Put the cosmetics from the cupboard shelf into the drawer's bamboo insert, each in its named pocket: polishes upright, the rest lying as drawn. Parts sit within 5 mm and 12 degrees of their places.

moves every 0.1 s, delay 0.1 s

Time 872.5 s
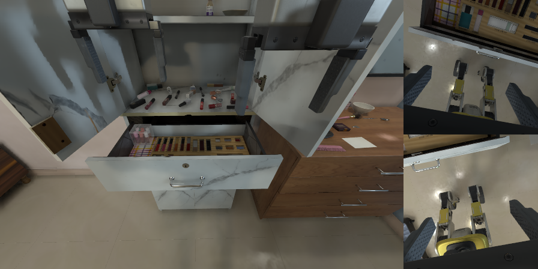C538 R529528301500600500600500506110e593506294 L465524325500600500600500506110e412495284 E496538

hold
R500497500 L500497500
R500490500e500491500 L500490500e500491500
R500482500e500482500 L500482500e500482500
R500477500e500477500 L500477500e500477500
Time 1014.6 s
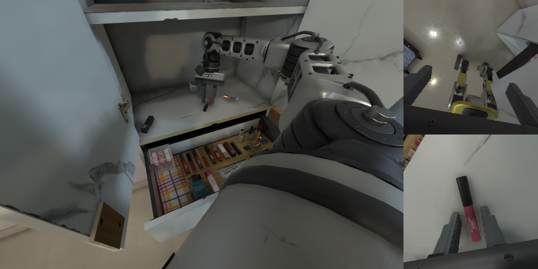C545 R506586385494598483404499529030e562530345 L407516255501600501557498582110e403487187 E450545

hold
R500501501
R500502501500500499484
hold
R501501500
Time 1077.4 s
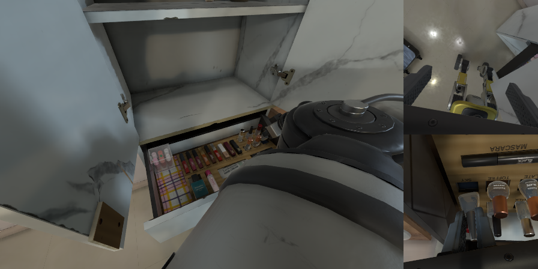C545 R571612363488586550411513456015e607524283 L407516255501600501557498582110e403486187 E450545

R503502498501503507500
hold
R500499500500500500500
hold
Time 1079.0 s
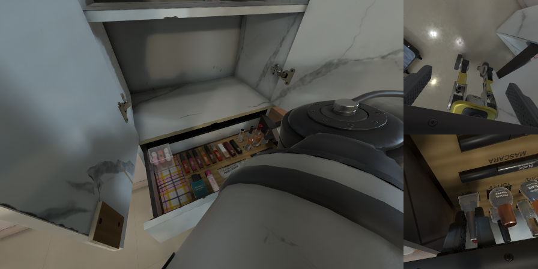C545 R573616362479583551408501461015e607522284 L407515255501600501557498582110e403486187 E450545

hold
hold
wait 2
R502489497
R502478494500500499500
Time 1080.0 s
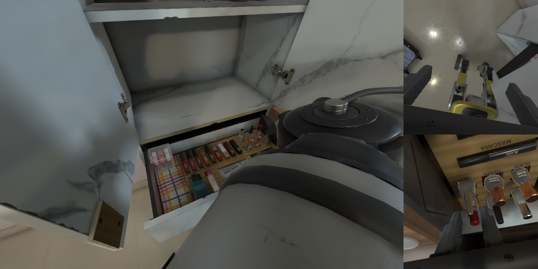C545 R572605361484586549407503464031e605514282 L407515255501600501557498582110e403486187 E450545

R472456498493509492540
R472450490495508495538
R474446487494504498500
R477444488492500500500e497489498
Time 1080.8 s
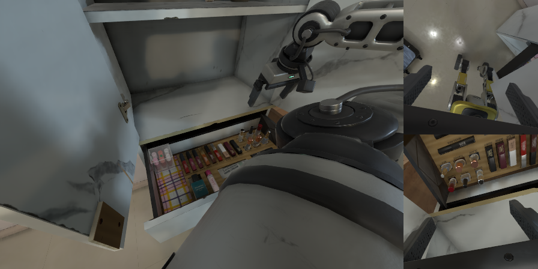C545 R553562354496595530405506469109e604510285 L407516255501600501557498582110e403486187 E450545

R501477493498480500500e503514503
R500489497500484498500
R500496499500491499500
R500499500500497500500
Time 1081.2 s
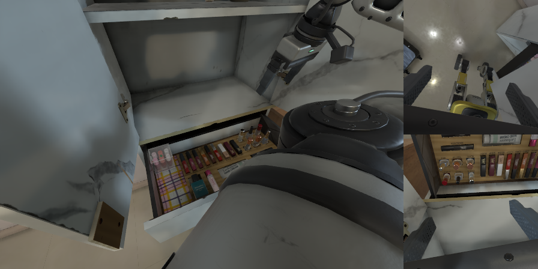C545 R552550350489596525417505444109e606518286 L407516255501600501557498582110e403486187 E450545

hold
hold
hold
hold
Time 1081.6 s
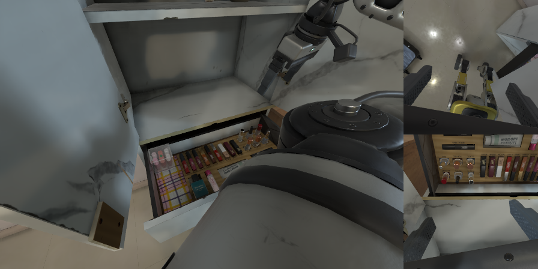C545 R552550350488596524419505442109e606518286 L407516255501600501557498582110e403486187 E450545

hold
hold
hold
hold
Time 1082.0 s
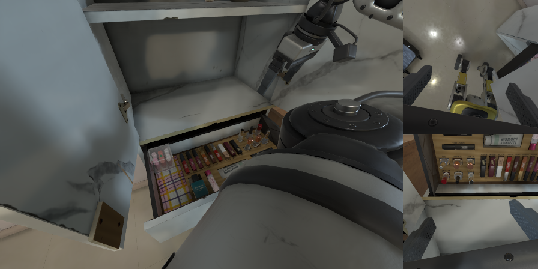C545 R552550350488596524419505442109e606518286 L407516255501600501557498582110e403486187 E450545

hold
hold
hold
hold
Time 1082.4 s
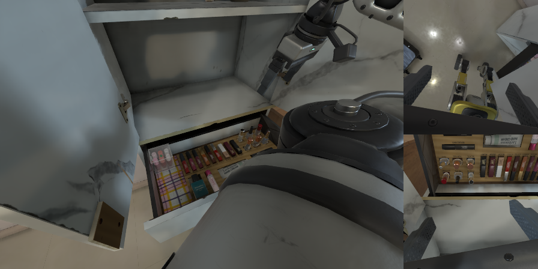C545 R552550350488596524419505442109e606518286 L407516255501600501557498582110e403486187 E450545

done
